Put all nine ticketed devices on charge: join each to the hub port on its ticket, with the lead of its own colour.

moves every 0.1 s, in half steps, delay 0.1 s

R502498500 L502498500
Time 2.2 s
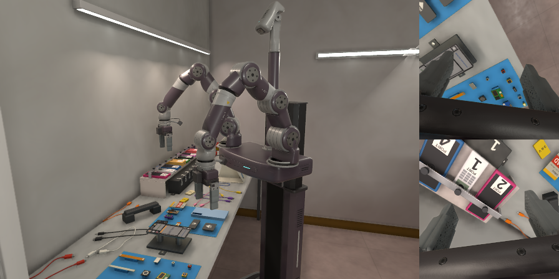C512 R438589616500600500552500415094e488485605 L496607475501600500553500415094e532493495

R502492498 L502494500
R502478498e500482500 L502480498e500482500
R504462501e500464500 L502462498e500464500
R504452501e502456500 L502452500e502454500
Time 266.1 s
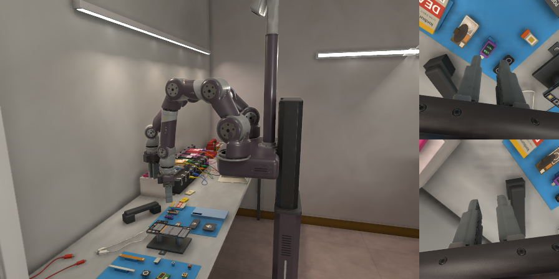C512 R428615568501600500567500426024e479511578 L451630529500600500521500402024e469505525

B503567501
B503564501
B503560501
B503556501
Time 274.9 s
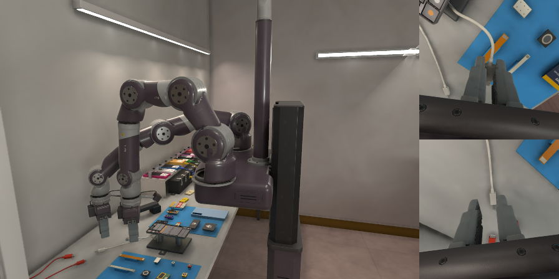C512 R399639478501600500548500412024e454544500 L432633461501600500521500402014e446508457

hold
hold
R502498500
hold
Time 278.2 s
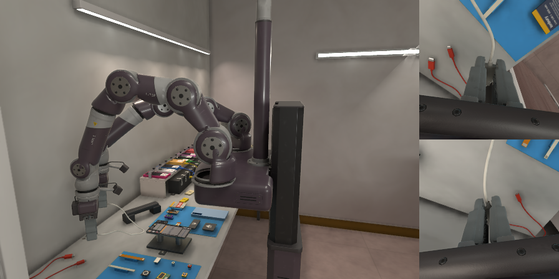C512 R400609484499600500530500405010e457516503 L406616441500600500533500405014e444500440

R562458575502514498500 L541454587500516498500
R567466576502514498500 L547468592500516498500
R572474575500516498500 L551476593500516498500
R574480573500516498500 L553482595502516498500
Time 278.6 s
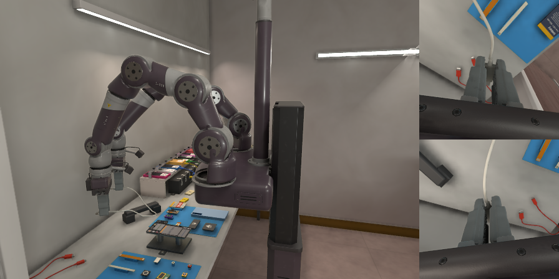C512 R413600499499600500520500402010e465498512 L413605458500600499522500402014e452491449

R576486574500516498500 L554488598502516498500
R578490574500514498500 L555494596502516500500
R578494574502514498500 L555498596502516500500
R578498574502516498500 L555500596500516498500
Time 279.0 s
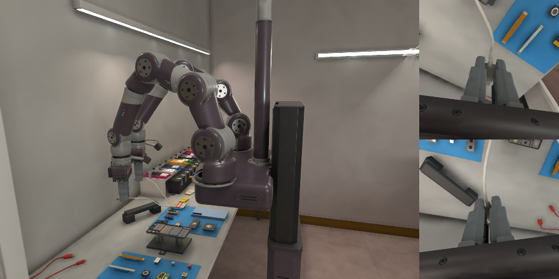C512 R429597515500600499508499400010e475487521 L423602478500600500510500401014e459488460

R580502575500516498500 L555502596500516498500
R578506574500514498500 L555506594502516498500
R578508574502514498500 L555508594502516498500
R578512572502514498500 L555510594502516498500
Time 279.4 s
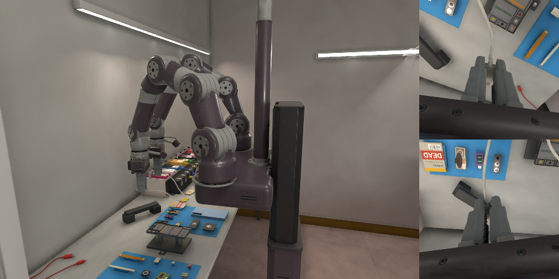C512 R445598531500600499497499400010e483482530 L434603499500600499499499400014e465490472

R578514572502516500500 L555510594502516500500
R576516574502516500500 L555512594502516500500
R576518572502514498500 L553512593502516498500
R575522571500514498500 L553510593502516498500
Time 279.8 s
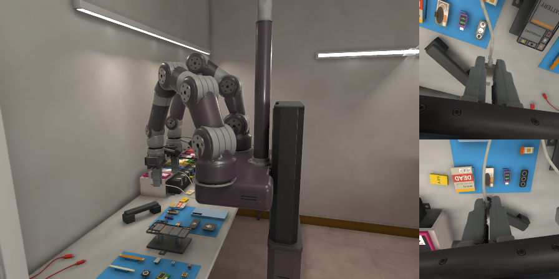C512 R461601547499600499486499401010e489480539 L445605519500600499487499401014e471494483

R571520571502514498500 L552508589502514498500
R566520565502514498500 L550506582502514498500
R554516553502512498500 L540502568502512500500
R539510537502508498500 L529500547502508500500
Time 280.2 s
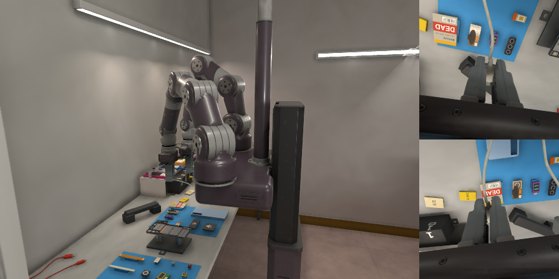C512 R476606563500600499476499403010e494482551 L455607539500600499476499403014e476501494

R524504522 L519498527
L508498508502502498500
hold
hold
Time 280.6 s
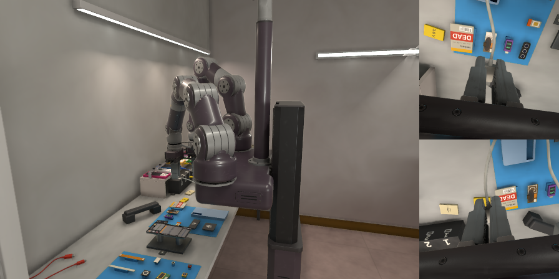C512 R482608568500600500472500404010e496483555 L458607546500600500472500404014e478504498

hold
R502500498500502500500
hold
hold
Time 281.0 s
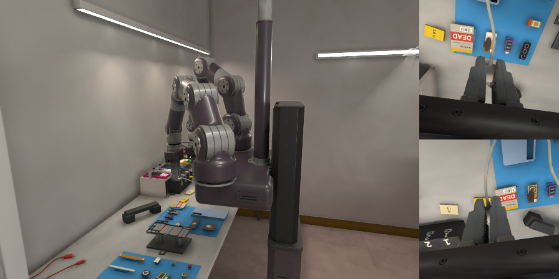C512 R482608568500600500472500404010e496483555 L458607546501600500472500404014e478504498

L501498496
hold
hold
hold
B500497500
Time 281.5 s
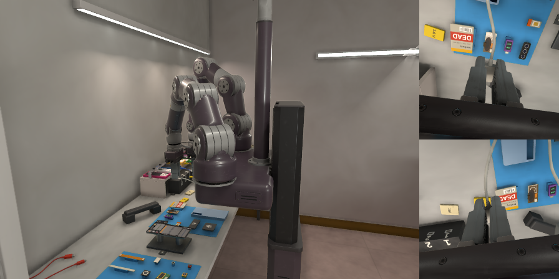C512 R482608568500600500471500404010e496483555 L458607546501600500472500404014e478504497

B499490499
B498479499
B497468498
B496458498
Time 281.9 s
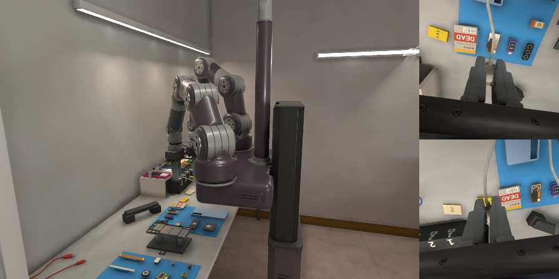C512 R483607571501600501471501404010e497483560 L460607549501600501472501404014e480504502

L505500505498500502500 B495451497
L503500503 B494446497
B494442496
B494440496
